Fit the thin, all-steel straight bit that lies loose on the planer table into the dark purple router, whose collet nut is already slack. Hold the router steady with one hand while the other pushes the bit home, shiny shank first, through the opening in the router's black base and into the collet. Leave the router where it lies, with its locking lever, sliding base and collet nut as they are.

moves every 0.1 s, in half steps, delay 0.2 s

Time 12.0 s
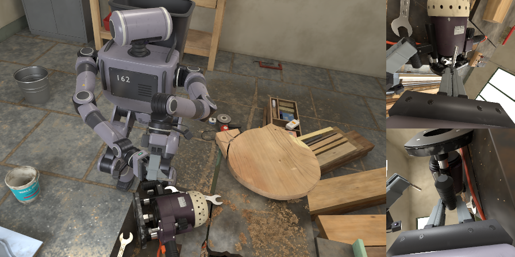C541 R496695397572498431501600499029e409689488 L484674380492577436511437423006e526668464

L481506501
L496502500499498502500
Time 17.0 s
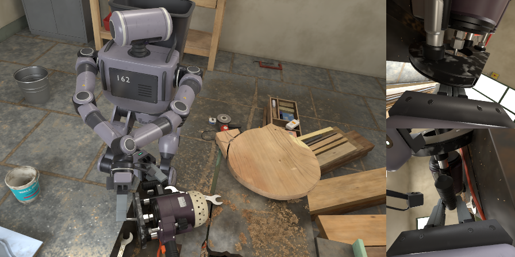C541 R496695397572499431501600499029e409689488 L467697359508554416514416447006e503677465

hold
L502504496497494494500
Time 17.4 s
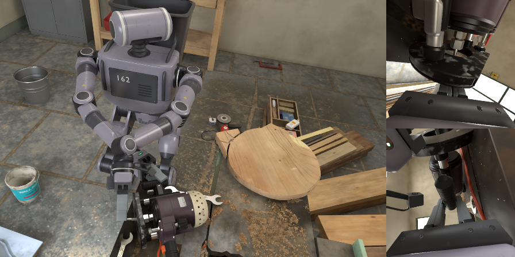C541 R496695397572499431501600499029e409689488 L468697359509554416514416448006e501677465

Re500496500 L507504495489488492500e480494508
L511504497492490494500
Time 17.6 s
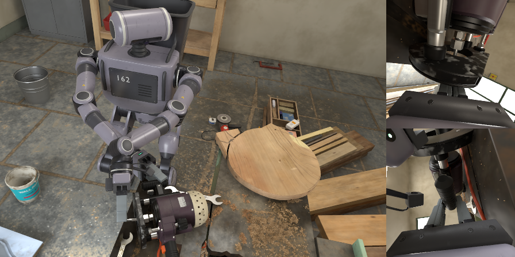C541 R496695397572499431501600499029e409690488 L468697358515550415512414451006e498676466

L510504498494492494500
L512504499497494494500
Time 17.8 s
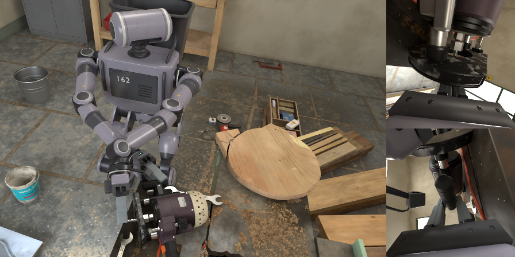C541 R496695397572499431501600499029e409689489 L469697358520546414512411455006e496676467

L509502500499496497500
L509502500
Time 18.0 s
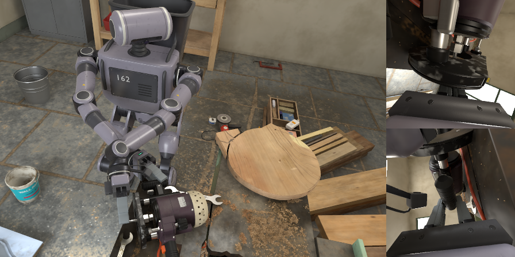C541 R496695397572498431501600499029e409689489 L470698358523544413511410458006e495676467

L508502502503498499500
L506502501504500500500
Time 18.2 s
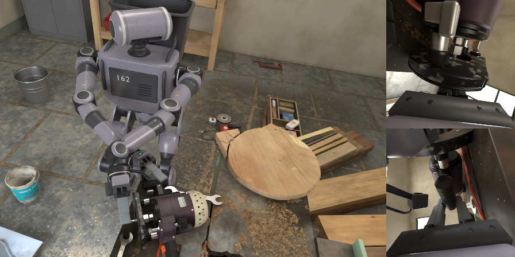C541 R496695397572498431501600499029e409689489 L471698358525544413511410458006e496676466

L504500500504500502500
hold
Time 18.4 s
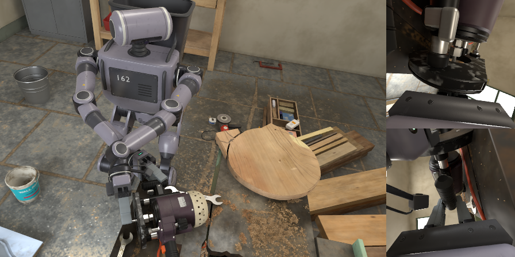C541 R496695397572498431501600499029e409689489 L472698358525544414510410457006e497676466

hold
L504502500500498500516
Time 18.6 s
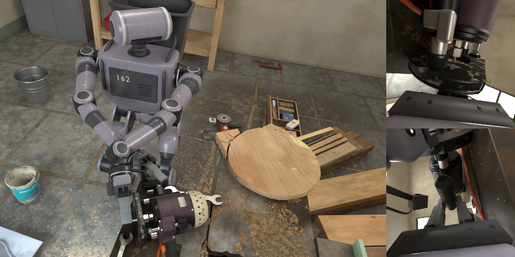C541 R496695397572498431501600499029e409689489 L472698358524545414511411456006e497676466

L503502499
hold
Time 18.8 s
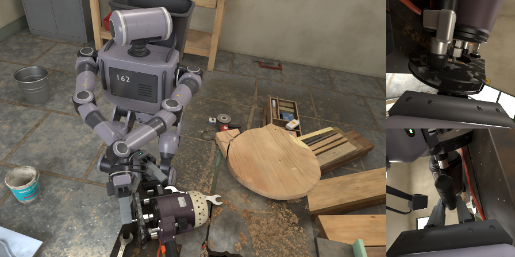C541 R496695397572498431501600499029e409689489 L472698358525545414511411456006e497676466

hold
hold
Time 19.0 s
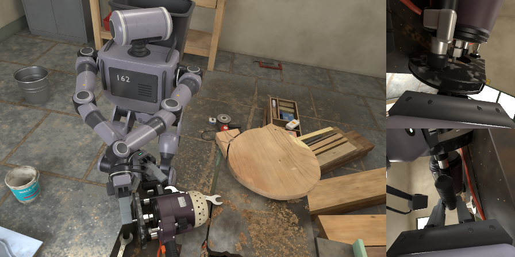C541 R496695397572498431501600499029e409689489 L472698358525545414511411456006e496676467

hold
hold
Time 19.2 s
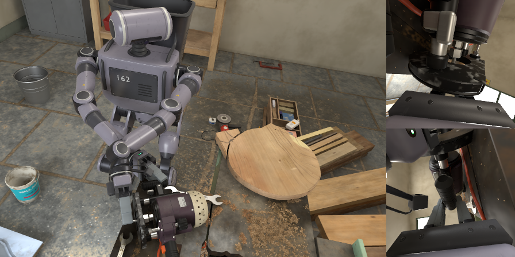C541 R496695397572498431501600499029e409689489 L472698358525545415511411456022e496676467

L499498502
L493492512504500500500
L490482524508502502500
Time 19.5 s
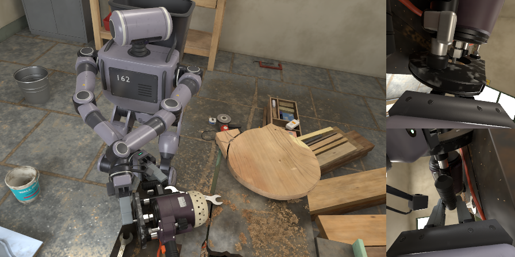C541 R496695397572498431501600499029e409689488 L472698358525545415511411456022e496676466

L485468542513502505500
L483454557517502507500
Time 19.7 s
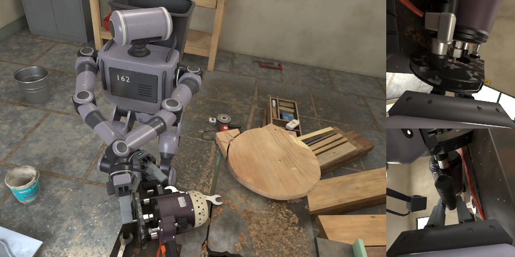C541 R496695397572498431501600499029e409689488 L471697360525547416511412454022e499675466

L482442565519506510500
L491436568521506511500e546454499
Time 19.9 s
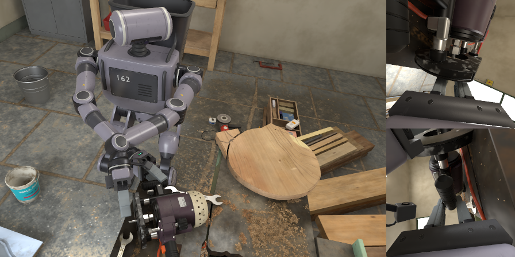C541 R496695397572498431501600499029e409689488 L469693365523552418513415449022e504672465

L523442560519508512500
L552456548518510514500
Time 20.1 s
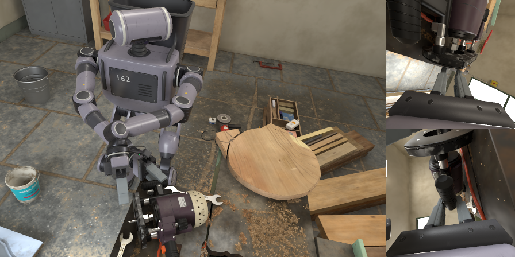C541 R496695397572498431501600499029e409689488 L468686373519559422515419443022e509667464

L562470533514510512500
L551480520509508509500
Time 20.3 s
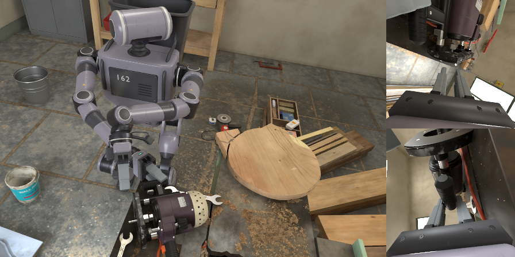C541 R496695397572498431501600499029e409689488 L471680379514565425517424437022e519665464

L529492509506504506500
L512498502
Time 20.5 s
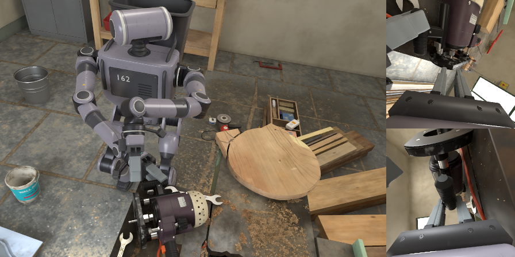C541 R496695397572498431501600499029e409689488 L477678382508569428518428433022e526664464

hold
hold
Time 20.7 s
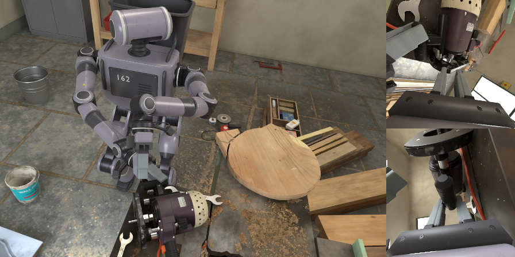C541 R496695397572498431501600499029e409689489 L480677383506570429518429432022e528664465

hold
hold
